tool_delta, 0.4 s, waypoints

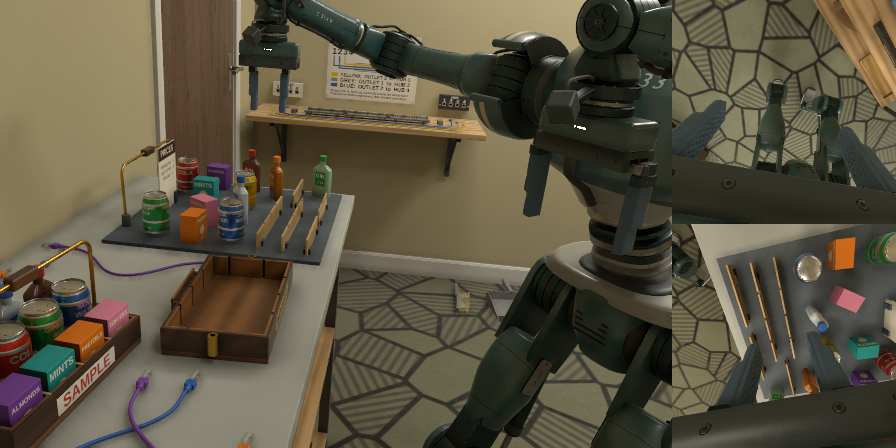R -121 201 1181, -1 100 -1, -100 -1 8, 45. L 276 211 614, 0 100 0, -50 0 87, 110. Base. Camera 1304, 2 35 94, 100 -6 0

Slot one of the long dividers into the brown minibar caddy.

R469497510500500503500 L500500500 B500500500
